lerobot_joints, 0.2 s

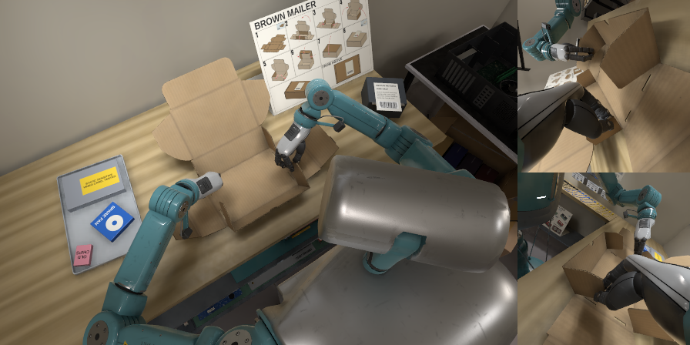R joints 60 31 -39 97 88 -94 -35, 465 -121 58, -20 1 -98, 1 100 1, 0, tips 16 39 124, 21 50 126, 1 51 124. L joints 61 45 -53 114 64 -57 -45, 547 119 59, 55 -1 -84, 1 100 -1, 0, tips 15 -38 124, 21 -49 125, 8 -50 124. Torso joints 209. Base. Camera 81 218 913, 42 -25 -87, -53 -85 -1
{"right_j1.pos": 59.9, "right_j2.pos": 31.1, "right_j3.pos": -39.0, "right_j4.pos": 97.3, "right_j5.pos": 88.5, "right_j6.pos": -94.2, "right_j7.pos": -35.2, "right_grip.pos": 0, "right_thumb_x.pos": 15.7, "right_thumb_y.pos": 39.5, "right_thumb_z.pos": 123.7, "right_index_x.pos": 21.3, "right_index_y.pos": 50.5, "right_index_z.pos": 125.7, "right_middle_x.pos": 1.4, "right_middle_y.pos": 51.2, "right_middle_z.pos": 124.2, "left_j1.pos": 61.3, "left_j2.pos": 44.9, "left_j3.pos": -53.2, "left_j4.pos": 113.8, "left_j5.pos": 64.3, "left_j6.pos": -56.7, "left_j7.pos": -45.2, "left_grip.pos": 0, "left_thumb_x.pos": 14.8, "left_thumb_y.pos": -38.2, "left_thumb_z.pos": 123.7, "left_index_x.pos": 21.2, "left_index_y.pos": -49.3, "left_index_z.pos": 125.3, "left_middle_x.pos": 8.0, "left_middle_y.pos": -49.9, "left_middle_z.pos": 123.7, "t1.pos": 209.5, "forward.pos": 0.0, "left.pos": 0.0, "turn_left.pos": 0.0}

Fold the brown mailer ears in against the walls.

{"right_j1.pos": 59.8, "right_j2.pos": 30.2, "right_j3.pos": -39.8, "right_j4.pos": 93.4, "right_j5.pos": 87.2, "right_j6.pos": -93.5, "right_j7.pos": -38.4, "right_grip.pos": 0, "right_thumb_x.pos": 20.5, "right_thumb_y.pos": 75.8, "right_thumb_z.pos": 102.7, "right_index_x.pos": 18.0, "right_index_y.pos": 23.6, "right_index_z.pos": 110.6, "right_middle_x.pos": 5.0, "right_middle_y.pos": 38.9, "right_middle_z.pos": 116.8, "left_j1.pos": 60.5, "left_j2.pos": 44.9, "left_j3.pos": -53.9, "left_j4.pos": 113.7, "left_j5.pos": 65.3, "left_j6.pos": -57.8, "left_j7.pos": -44.4, "left_grip.pos": 0, "left_thumb_x.pos": 22.7, "left_thumb_y.pos": -76.2, "left_thumb_z.pos": 102.7, "left_index_x.pos": 17.7, "left_index_y.pos": -22.2, "left_index_z.pos": 110.1, "left_middle_x.pos": 5.1, "left_middle_y.pos": -39.6, "left_middle_z.pos": 118.1, "t1.pos": 208.8, "forward.pos": 0.0, "left.pos": 0.0, "turn_left.pos": 0.0}
